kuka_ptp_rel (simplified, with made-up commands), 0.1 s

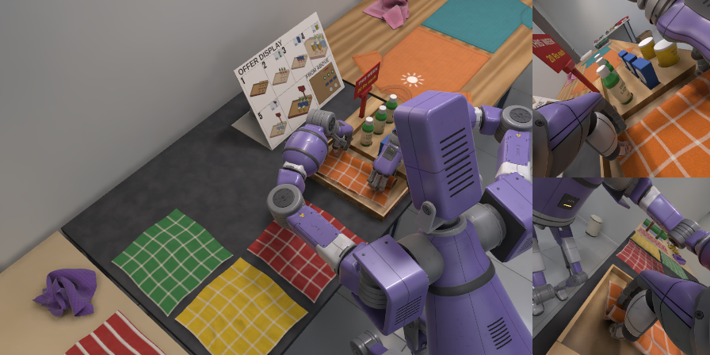R joints 127 55 -91 113 122 -68 -58, 423 -111 30, 0 0 -100, -34 94 0, 36, tips 15 21 124, 21 72 125, 4 72 125, -12 73 122. L joints 118 16 -75 74 89 -65 -16, 604 -68 41, 0 0 -100, -34 94 0, 23, tips 15 -28 124, 21 -66 126, 4 -67 126, -12 -66 122. Torso joints 273. Base. Camera -282 653 1256, 57 -29 -77, -48 -88 -3

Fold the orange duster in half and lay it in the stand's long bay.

R: PTP_REL {A1 0.05, A2 0.00, A3 0.04, A4 0.00, A5 0.04, A6 -0.05, A7 0.03}
R: GRIP(38.5)
R: SET_thumb({thumb_x 0.0, thumb_y -3.1, thumb_z 0.0})
R: SET_index({index_x 0.1, index_y 2.5, index_z 0.0})
R: SET_middle({middle_x 0.0, middle_y 3.2, middle_z 0.0})
R: SET_ring({ring_x 0.0, ring_y 3.0, ring_z 0.0})
L: PTP_REL {A1 0.05, A2 0.00, A3 0.03, A4 0.00, A5 0.02, A6 -0.05, A7 0.02}
L: GRIP(24.5)
L: SET_thumb({thumb_x 0.0, thumb_y 2.7, thumb_z -0.4})
L: SET_index({index_x -0.8, index_y -2.4, index_z 0.1})
L: SET_middle({middle_x 0.0, middle_y -2.5, middle_z 0.0})
L: SET_ring({ring_x 0.0, ring_y -3.5, ring_z 0.0})
